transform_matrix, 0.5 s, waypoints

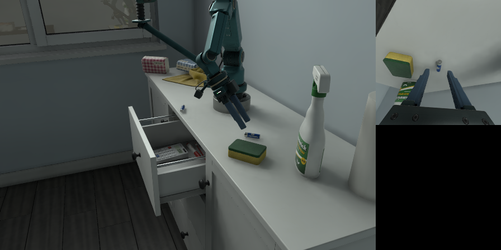R 227 119 853, -3 57 -82, -100 -6 0, 46. Camera 1092 361 1264, -80 -41 -43, -44 90 -3
matrix: 0.054 -0.998 -0.034 0.227 -0.820 -0.064 0.569 0.119 -0.570 -0.002 -0.822 0.853; gripper: 0.046

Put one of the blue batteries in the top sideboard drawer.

matrix: 0.050 -0.998 -0.039 0.225 -0.816 -0.063 0.575 0.147 -0.576 0.003 -0.817 0.816
